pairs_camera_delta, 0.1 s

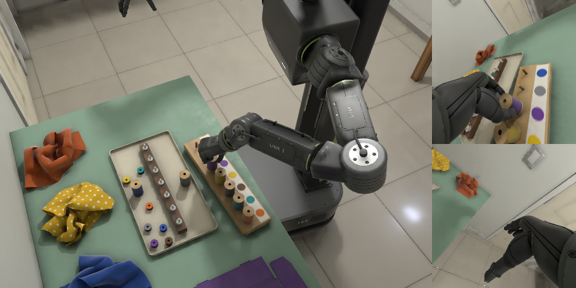R -248 -429 1360, 0 61 79, -96 23 -17, 81, tips 13 -10 103, 18 89 104, 3 90 105, -11 90 102, -24 88 86. L -14 42 1211, 0 61 79, 98 17 -13, 15, tips 14 -19 105, 13 -56 106, 5 -38 52, -8 -35 47, -18 -35 43. Base. Camera 1065, 0 -61 -79

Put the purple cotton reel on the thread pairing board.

R: position x=+0 y=+0 z=+0 rotation rx=+0.0 ry=-0.1 rz=+0.0 | L: position x=+0 y=+5 z=+6 grip=-15 thumb thumb_x=+2 thumb_y=-20 thumb_z=-6 index index_x=+2 index_y=+18 index_z=-6 middle middle_x=+0 middle_y=+0 middle_z=+0 ring ring_x=+0 ring_y=+0 ring_z=+0 little little_x=+0 little_y=+0 little_z=+0 | base forward=+0 left=+0 turn_left=+0.0
